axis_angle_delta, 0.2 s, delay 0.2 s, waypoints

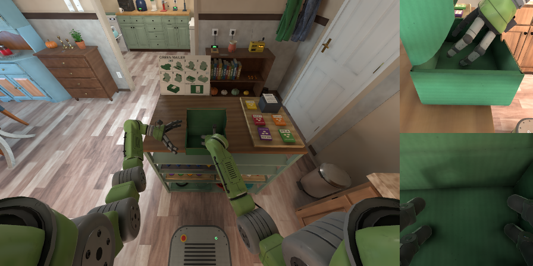R 599 -71 929, 68 -1 -73, -1 -100 0, 89, tips 18 -52 147, 18 53 147, -18 53 147, -18 -50 147. L 581 112 980, 0 -95 -30, -100 0 0, 126, tips 19 100 128, 18 -100 130, -18 -98 131, -18 101 130. Base. Head 0 50. Camera 107 2 1577, 64 0 -77, 0 -100 0

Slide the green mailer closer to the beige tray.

right position: -0.1 -0.3 -1.4; rotation: -0.40 0.91 -0.06 0.9; gripper: 9.1; index: 0.0 0.2 -0.1; middle: 0.0 0.5 0.0; ring: 0.0 -1.0 -0.1
left position: 0.0 -1.7 -2.4; rotation: -0.06 0.99 0.14 0.6; thumb: 0.0 0.1 -0.1; index: 0.0 -0.2 -0.2; middle: 0.0 -0.4 -0.3; ring: 0.0 0.2 -0.1
base: 0.0 0.0 0.0
head: 0.1 0.0
